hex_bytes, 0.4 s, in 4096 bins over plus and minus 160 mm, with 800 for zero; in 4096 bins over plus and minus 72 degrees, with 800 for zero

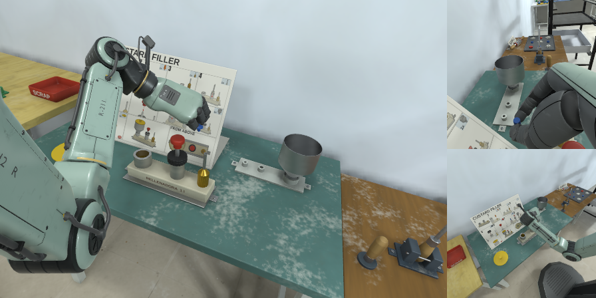R -30 344 617, 31 76 57, 88 -1 -47, 0, tips 20 44 148, 22 70 150, 8 54 76, -14 51 67. Camera 545, 7 58 81, 99 -11 0

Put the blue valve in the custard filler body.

6044915FC8F58086F3FEE800800800800800800800800800800800800
